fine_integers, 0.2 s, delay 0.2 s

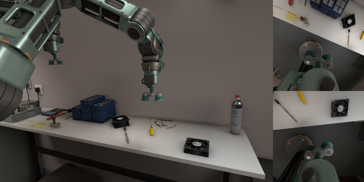R 395 -536 983, -1 0 -100, 0 -100 0, 40. L 498 -58 1122, 0 0 -100, 0 -100 0, 40. Camera -164 -636 1125, 95 26 -19, 26 -96 -4
39549,-53630,98301,-31400,-8,108,4000,49778,-5797,112206,-31412,-8,-13,4000

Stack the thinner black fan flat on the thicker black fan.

43738,-60998,92302,-31543,18,112,4000,49744,-5741,112235,-31412,-8,-3,4000
